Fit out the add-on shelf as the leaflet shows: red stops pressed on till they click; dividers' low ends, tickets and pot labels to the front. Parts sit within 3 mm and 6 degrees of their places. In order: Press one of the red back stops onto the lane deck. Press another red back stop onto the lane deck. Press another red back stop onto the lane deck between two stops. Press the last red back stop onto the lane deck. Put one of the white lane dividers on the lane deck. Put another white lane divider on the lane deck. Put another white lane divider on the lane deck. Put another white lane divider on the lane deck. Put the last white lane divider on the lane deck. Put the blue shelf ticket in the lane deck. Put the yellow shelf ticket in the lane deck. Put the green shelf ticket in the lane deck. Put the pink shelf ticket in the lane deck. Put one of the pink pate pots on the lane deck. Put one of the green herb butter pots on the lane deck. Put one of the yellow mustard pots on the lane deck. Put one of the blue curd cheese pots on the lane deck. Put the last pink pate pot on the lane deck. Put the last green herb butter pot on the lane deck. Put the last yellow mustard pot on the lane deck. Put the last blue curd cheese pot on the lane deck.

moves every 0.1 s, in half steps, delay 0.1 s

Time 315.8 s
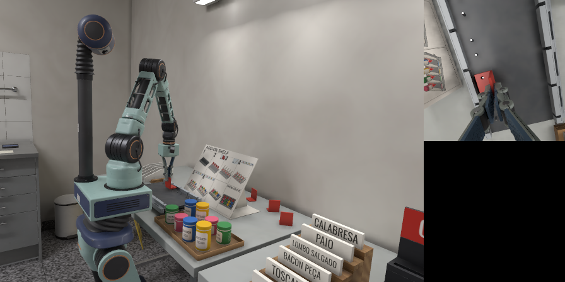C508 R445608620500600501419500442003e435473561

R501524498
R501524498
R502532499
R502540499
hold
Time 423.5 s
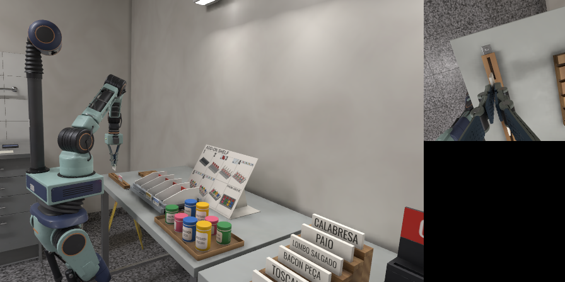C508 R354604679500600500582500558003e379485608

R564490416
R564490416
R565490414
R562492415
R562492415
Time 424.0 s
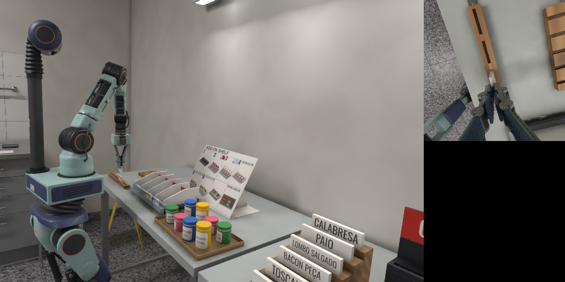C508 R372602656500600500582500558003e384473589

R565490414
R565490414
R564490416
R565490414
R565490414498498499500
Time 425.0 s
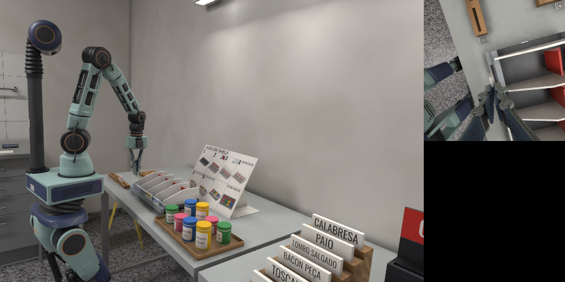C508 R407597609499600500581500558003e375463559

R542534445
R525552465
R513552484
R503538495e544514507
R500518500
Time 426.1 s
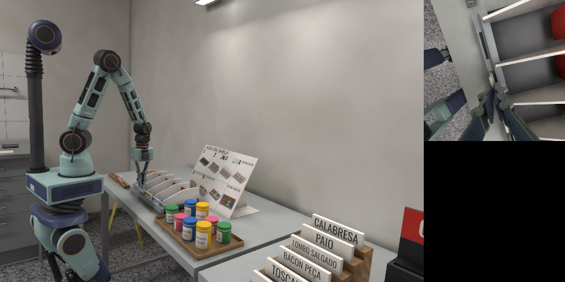C508 R415609598500600499581501558003e387466560

R500520500502500501500
R500524500
R500522500
R500512500
hold
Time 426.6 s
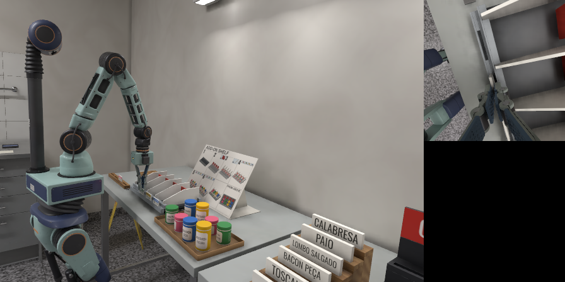C508 R415614598499600500581501558003e392468562

hold
R500502500500500500510
hold
hold
hold
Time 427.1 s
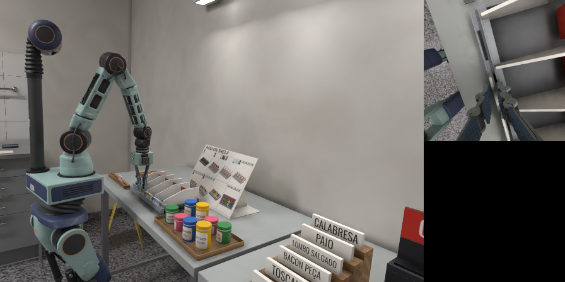C508 R415614598500600500581500558015e392468562

R500492500
R502478501
R493456510
R483436525
R464440547500500500514
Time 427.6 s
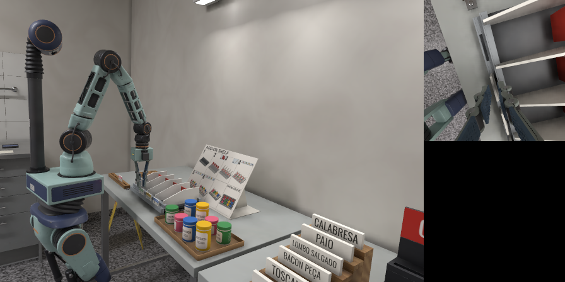C508 R414605601500600500581500558016e383464559

R446468569
R437494582
R436504589
R434506588
R434506588
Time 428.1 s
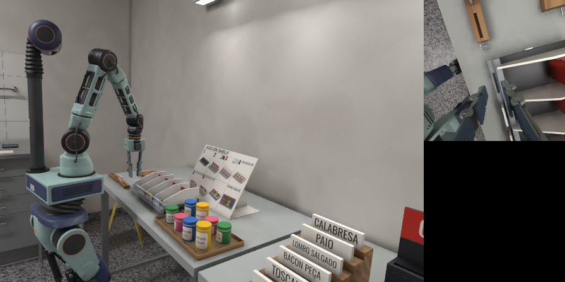C508 R397602622500600499581500558030e381465568

R433506587
R434506588
R435506586
R435506586
R435506586
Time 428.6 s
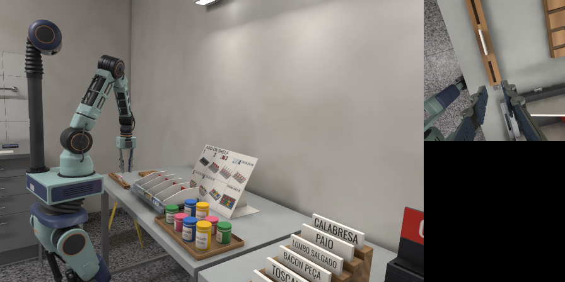C508 R379603646500600499581500558030e384471585

R440508581
R453514561
R473524535
R491522513
R499510502
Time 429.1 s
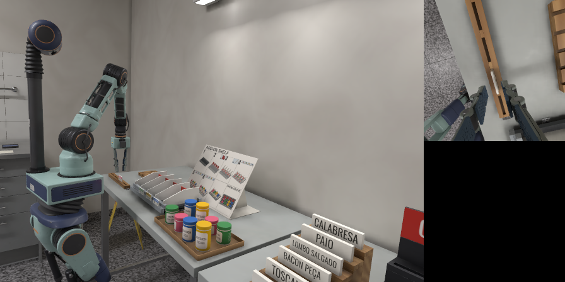C508 R369608660500600499581500558030e383478598

hold
R500500500500500500500
hold
hold
R501508498500500500486
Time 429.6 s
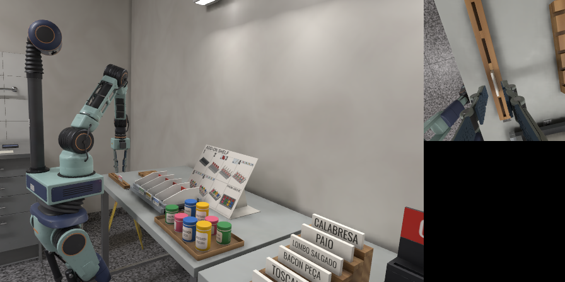C508 R369608660500600499581500558030e383478598

R501518498
R500530500e512516515
R500536500e512520520
R500532500
R500524500
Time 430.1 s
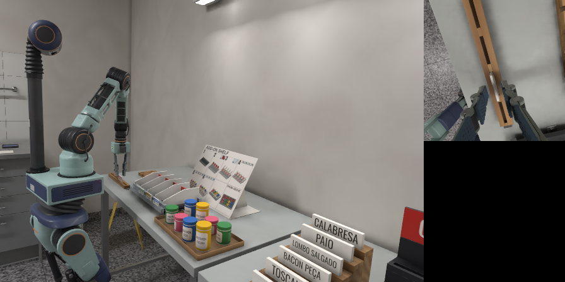C508 R369616660500600499581501558019e385482602

hold
R500502500
hold
R500500500500500500484
hold
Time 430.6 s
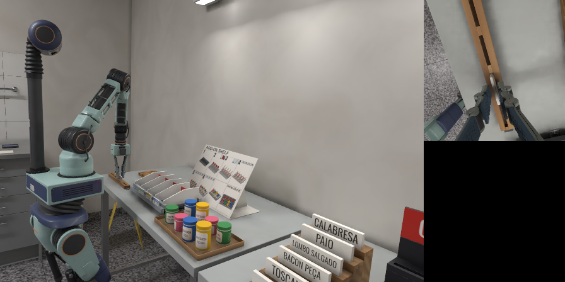C508 R369617660500600499581500558014e385483603

hold
hold
hold
hold
hold
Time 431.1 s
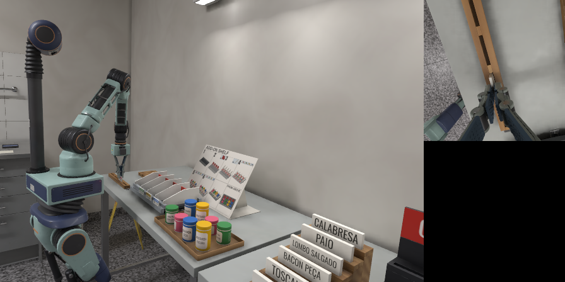C508 R369617660500600499581500558003e385483603

hold
R500486500
R504470497
R515456479
R532454456
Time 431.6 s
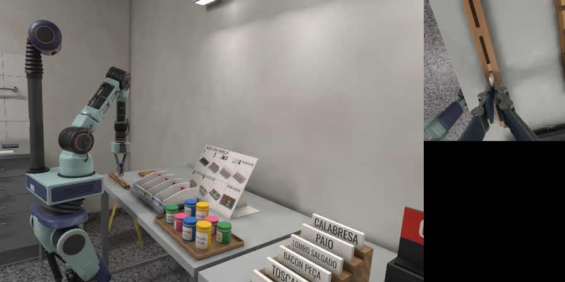C508 R370611658500600499581500558003e385479598

R548460437
R559470425
R563474418
R564474416
R562474419
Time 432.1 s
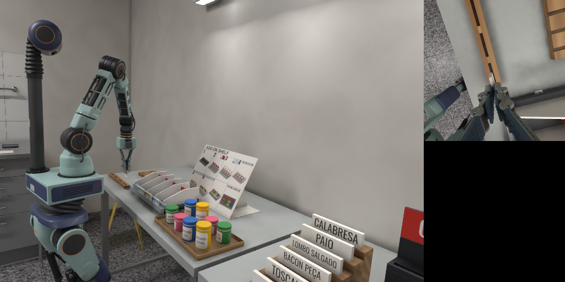C508 R386602637500600500581500558003e384469577

R563476418
R562484419
R556498426
R542524445
R527546465
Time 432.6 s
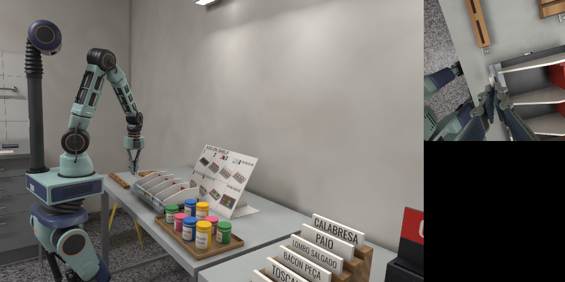C508 R401601617499600500581501558003e381465564

R514550482
R505538496
R500518500
R500506500
hold
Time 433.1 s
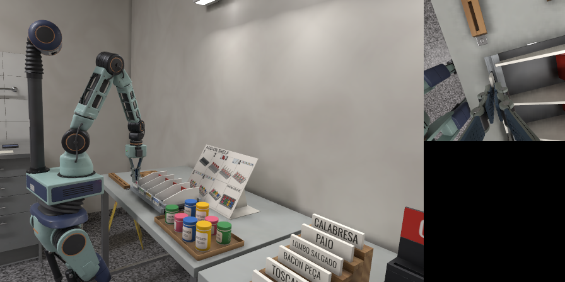C508 R403609615500600499581501558003e387467568

hold
R500510500
R500520500
R499524502
R500520500
R500512500
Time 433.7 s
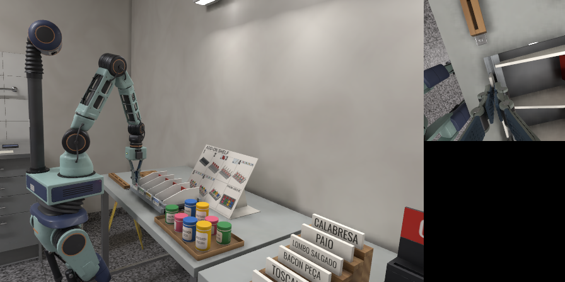C508 R403613615500600499581501558003e391469571

hold
hold
hold
R500500500502500501510
hold
R500502500500500500500
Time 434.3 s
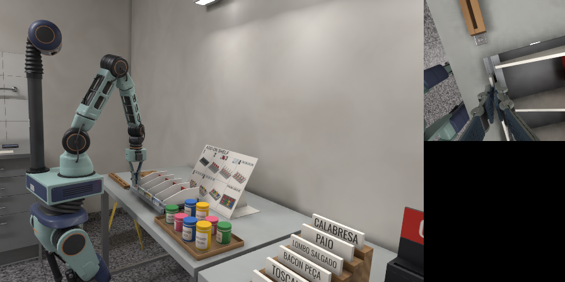C508 R403614615499600500581501558007e391469571

hold
R500498500
R500484500
R502466496
R508442488500502500500
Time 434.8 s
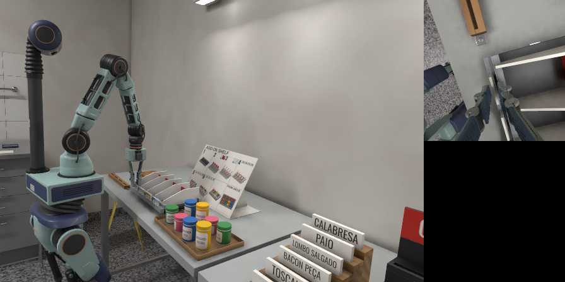C508 R403612615500600500581501558016e388468568

R520424474500506500540
R537434450500510500540
R551458427499514502540
R560482414499516502540
R562498410498516499538
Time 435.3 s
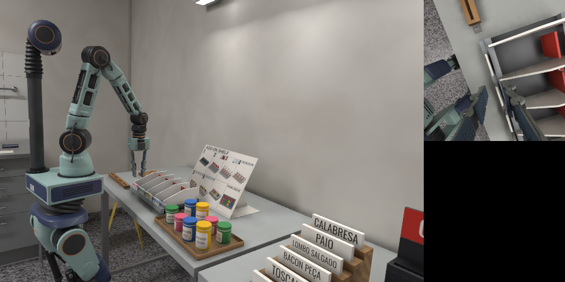C508 R412597603499600500586501551043e374462557

R562502410498516499500
R564502411498518499500
R564504411498518499500
R564504411498516499500
R561504412498516499500
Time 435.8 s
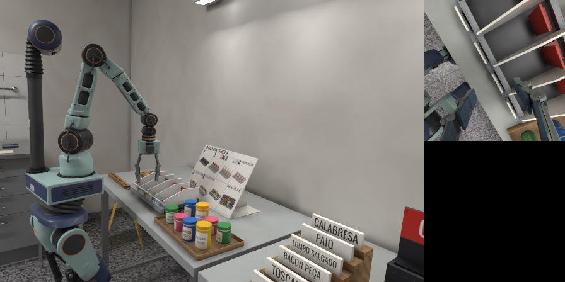C508 R429597578499600501593501537074e378463552

R562502410498518499500
R562502410498518499500
R564504411498516499500
R563504413498516499500e538514466
R562504410498518499500e538516461
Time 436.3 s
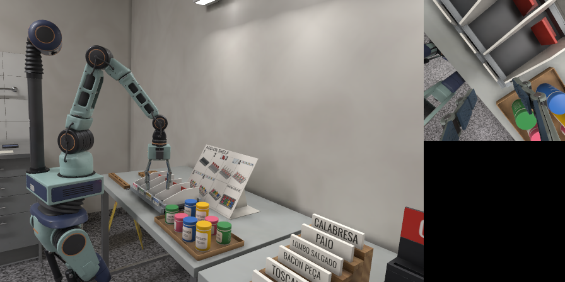C508 R447598554499600501598501521074e388466544

R562502410499518497500
R563502413499516497500
R562504415498516499500
R561504412498516499500
R559502416498516499500
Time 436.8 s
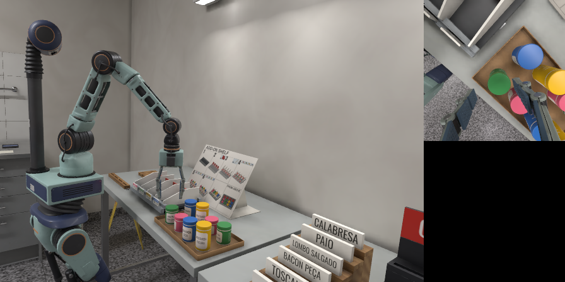C508 R464599530499600501600501505074e400473533

R554502422498516499500
R541502442498512499500
R526502466499506497500
R512500486
R503500495
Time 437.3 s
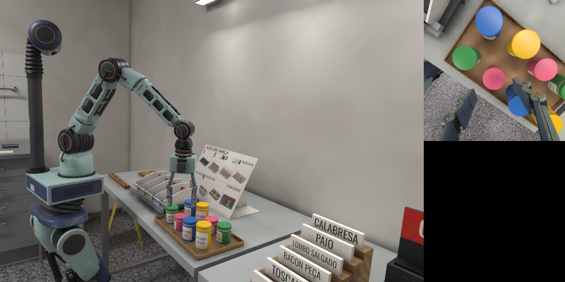C508 R475600515499600501600501495074e406478528

hold
hold
R500510504500502500490
R499524511
R497542514500502500500
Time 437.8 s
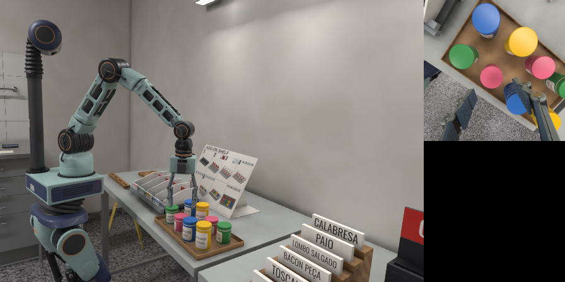C508 R475601515500600501600500494068e407479528

R496552516500504500500
R497546510
R498532504
R500514500
hold
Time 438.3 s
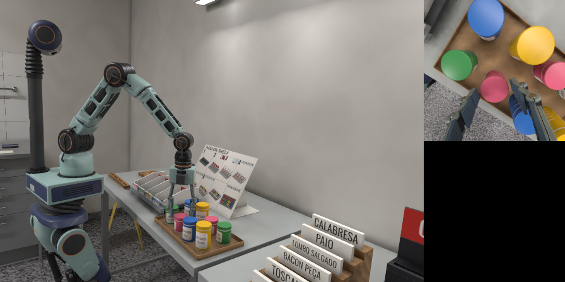C508 R474612517500600501600501492064e412482527

hold
R500500500500500500486
hold
hold
hold
hold
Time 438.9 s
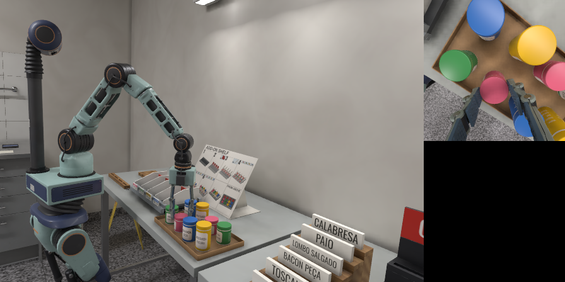C508 R475612517500600501600500492052e412482527

hold
R500486500
R500466500
R500436500
R499412502
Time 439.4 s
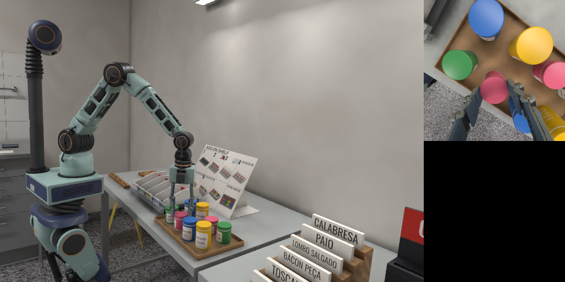C508 R474607517499600501600501492051e408479529

R493404514500498500500
R485408533500494500500
R473432560499488502500
R462462582499486502500
R458484593500484500500
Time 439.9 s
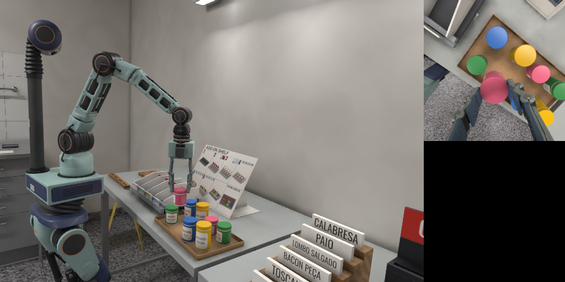C508 R470585527500600500600500499051e394469537

R458494595500482500500
R457496597500482500500
R457496597501484503500
R458496595501484503500
R458498595502484501500
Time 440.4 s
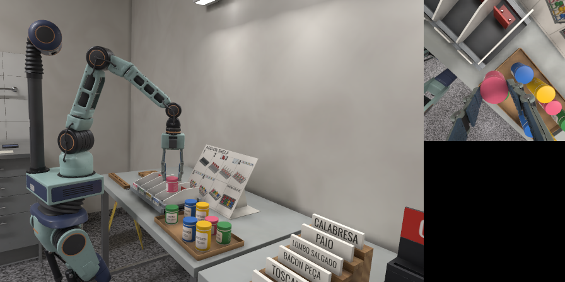C508 R458583554500600499599500515051e385465546

R457498597502482501500
R457496597502482501500
R457496597502484501500
R457498597502484501500
R456496599502482501500
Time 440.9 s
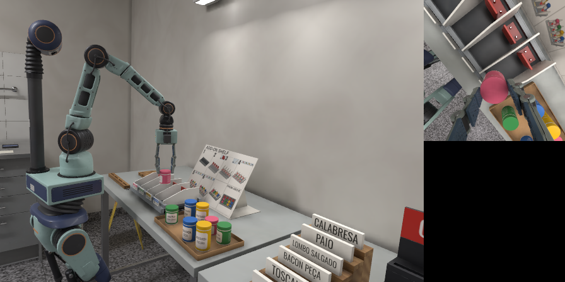C508 R446583580500600500595500531051e379463553

R457496597502482501500
R457496597500482500500
R457496597500484500500
R457496597502484501500e519506515
R455498596502484501500
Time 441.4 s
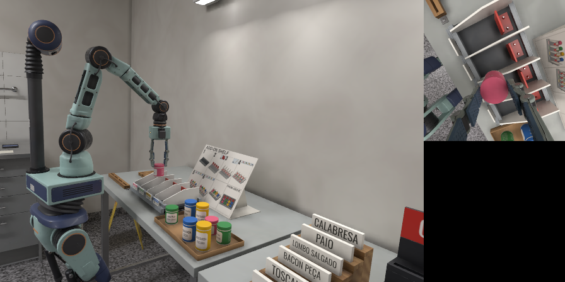C508 R433582607500600499589501546051e381464558

R458502593502484501500
R459510589502484501500
R470532566502488501500
R484552539502492501500
R494560517
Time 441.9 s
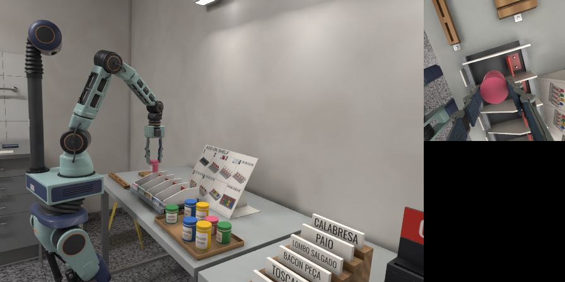C508 R423587629500600499582501557051e390468566

R497560505
R500548500
R501536498
R501518498
hold
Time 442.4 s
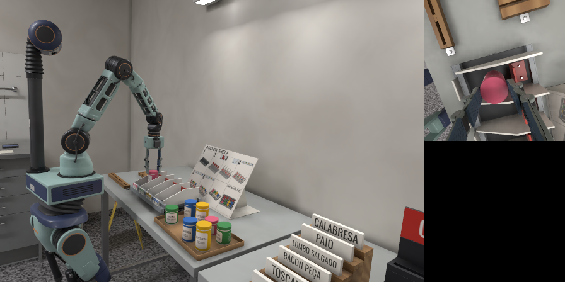C508 R423600630499600499581501558051e397472570

hold
R502504501
R504512502
R504516502
R502516501
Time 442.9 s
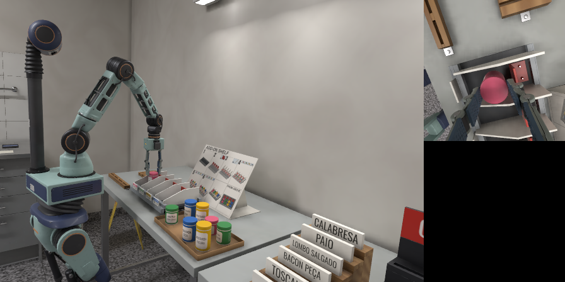C508 R423602630499600499582501558051e398473571

R500516500
R500516500
hold
R501502498501500498505
hold
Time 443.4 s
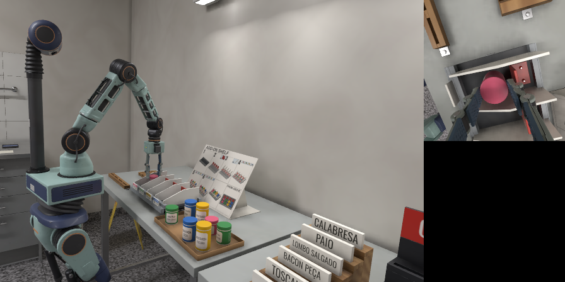C508 R423606630499600500581501558051e400474572

hold
hold
hold
hold
R500492500
R500486500
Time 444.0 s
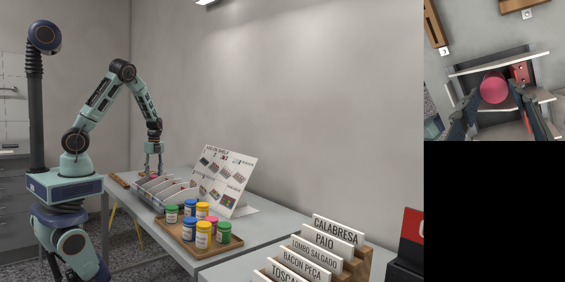C508 R423606630500600500581500558057e399474572

R500482500
R500484500500500500528
R503490504
R506496505
R510500507
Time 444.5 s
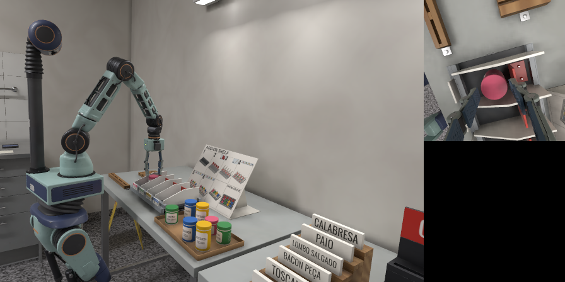C508 R424602630500600500581500558071e398473571

R510502507499500502500
R504502505
R501502503
R500510500
R500524500
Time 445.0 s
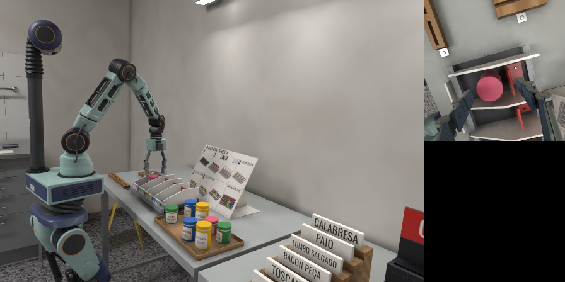C508 R425602632499600500581501558085e400474572

R500540500
R502546501
R504534505
R508520506
R512508508
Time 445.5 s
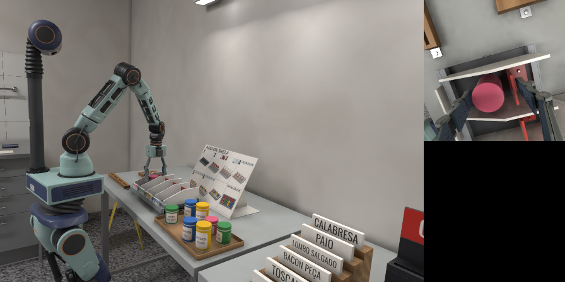C508 R426612632499600499581501558085e405478576

R512502508
R512500508
R510500507
hold
hold
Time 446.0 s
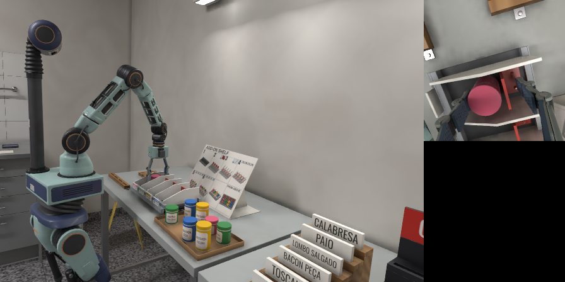C508 R429612634499600499581501558085e406480577

hold
R497500496
R496498495
R495486497
R498468499
